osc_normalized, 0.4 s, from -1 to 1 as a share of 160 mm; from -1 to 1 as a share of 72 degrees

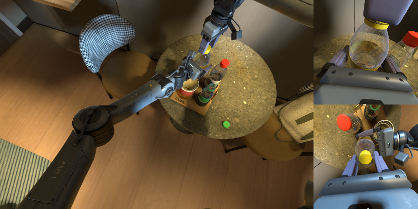R 620 -296 1065, 0 2 -100, -49 87 2, 47. L 627 -305 957, 54 -78 -31, -82 -57 0, 91. Base. Camera 215 -9 1541, 36 -6 -93, -17 -99 0

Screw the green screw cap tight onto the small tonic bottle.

[0.000, 0.003, 0.034, 0.000, -0.001, 0.003, -0.01, -0.026, 0.029, 0.011, 0.000, 0.000, 0.000, -0.94, 0.000, 0.000, 0.000]
